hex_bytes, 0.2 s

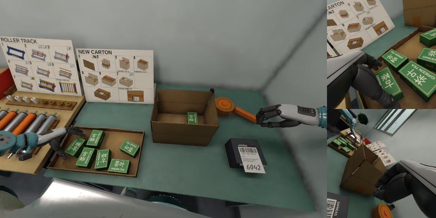R 365 416 261, -37 91 21, -79 -42 45, 6, tips 15 37 124, 21 57 126, 4 58 125. L -408 573 240, 33 94 -11, -33 0 -94, 96, tips 15 10 124, 21 -103 125, 4 -104 126. Base. Head 12 52. Camera 624, 0 79 62, 100 0 0

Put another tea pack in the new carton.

800800800800800800F098008008008008008008008008007BF8008AD800800800017800800800800800800800800800800800800800800
